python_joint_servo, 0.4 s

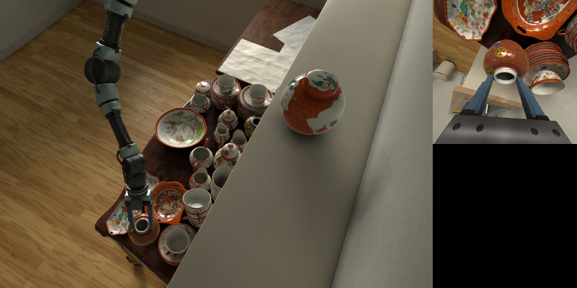R joints 103 43 -96 56 27 -36 43, 304 -475 160, 25 -45 -86, 88 48 0, 53. Torso joints 989. Camera 641 -655 1191, -22 49 -84, 89 46 4
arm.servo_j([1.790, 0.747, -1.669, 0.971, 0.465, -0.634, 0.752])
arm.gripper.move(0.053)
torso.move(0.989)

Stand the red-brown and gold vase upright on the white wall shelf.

arm.servo_j([1.815, 0.748, -1.674, 1.011, 0.456, -0.657, 0.753])
arm.gripper.move(0.038)
